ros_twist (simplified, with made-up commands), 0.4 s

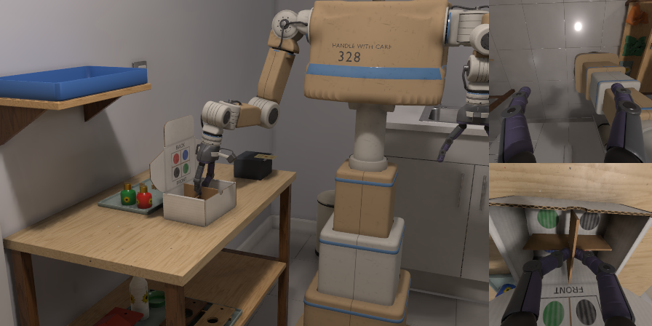R 380 -432 73, 8 -19 -98, 100 -5 9, 0, tips 0 -7 145, 0 9 147. L 278 301 217, 0 0 -100, 0 -100 0, 126, tips 0 75 146, 0 -74 147. Base. Camera 1704 236 574, -89 -36 -27, -37 93 0

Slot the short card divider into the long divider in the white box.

right_twist: {linear: {x: 0.001, y: 0.000, z: -0.001}, angular: {x: 0.00, y: 0.00, z: 0.00}}
right_gripper: {position: 0.018}
right_thumb: {thumb_x: 0.000, thumb_y: -0.024, thumb_z: 0.003}
right_index: {index_x: 0.000, index_y: 0.021, index_z: 0.001}
left_twist: {linear: {x: 0.001, y: 0.000, z: 0.000}, angular: {x: 0.00, y: 0.00, z: 0.00}}
left_gripper: {position: 0.126}
left_thumb: {thumb_x: 0.000, thumb_y: 0.000, thumb_z: 0.000}
left_index: {index_x: 0.000, index_y: 0.000, index_z: 0.000}
cmd_vel: {linear: {x: 0.000, y: 0.000}, angular: {z: 0.000}}
